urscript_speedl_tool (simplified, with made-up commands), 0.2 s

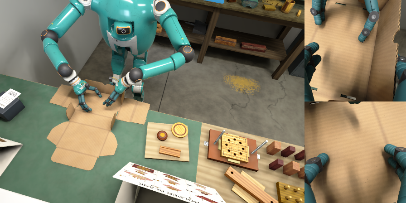R -272 942 687, 56 78 -27, -41 -2 -91, 99, tips 0 -55 146, 12 56 147, -12 65 145. L -189 903 718, -67 74 3, 3 -1 100, 117, tips 0 66 146, 12 -68 146, -12 -68 146. Base. Camera 962, 6 80 60, 100 -7 0

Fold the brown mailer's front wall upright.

right: speedl(in_tool([0.000, 0.000, 0.000, 0.00, 0.00, 0.00]), a=5)
right: rq_move(57)
right: set_thumb([0.000, 0.000, 0.000])
right: set_index([0.000, 0.000, 0.000])
right: set_middle([0.000, 0.000, 0.000])
left: speedl(in_tool([0.017, -0.031, 0.022, -0.49, -0.21, 0.09]), a=5)
left: rq_move(21)
left: set_thumb([0.000, 0.005, -0.005])
left: set_index([0.000, 0.000, 0.000])
left: set_middle([0.000, 0.000, 0.000])
set_base([0.000, 0.000, 0.00])
